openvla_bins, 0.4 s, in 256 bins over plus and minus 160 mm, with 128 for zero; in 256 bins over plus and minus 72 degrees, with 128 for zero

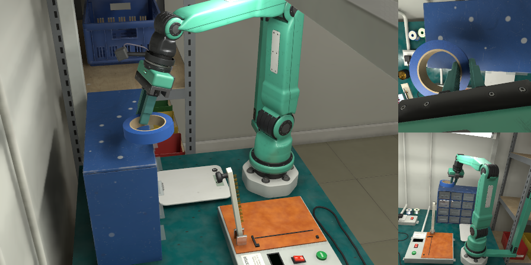R -133 -37 1041, -31 90 31, -41 -42 81, 19. Camera 864, 0 -86 -51

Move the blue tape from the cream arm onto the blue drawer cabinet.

91 134 150 127 134 134 0
